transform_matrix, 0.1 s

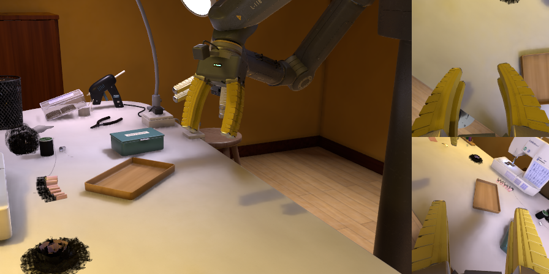R 603 -54 152, 57 71 -41, 82 -53 21, 110. L 620 254 168, 26 34 -90, 84 -55 3, 64. Camera 757 1143 425, -14 -95 -29, -99 14 1
right matrix: 0.068 0.818 0.571 0.603 0.460 -0.533 0.710 -0.054 0.885 0.214 -0.413 0.152; gripper: 0.110
left matrix: 0.485 0.836 0.258 0.620 0.762 -0.548 0.344 0.254 0.429 0.029 -0.903 0.168; gripper: 0.064

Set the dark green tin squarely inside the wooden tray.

right matrix: 0.205 0.740 0.641 0.654 0.493 -0.643 0.586 -0.061 0.846 0.196 -0.497 0.135
left matrix: 0.490 0.841 0.229 0.605 0.760 -0.541 0.359 0.271 0.426 -0.002 -0.905 0.181
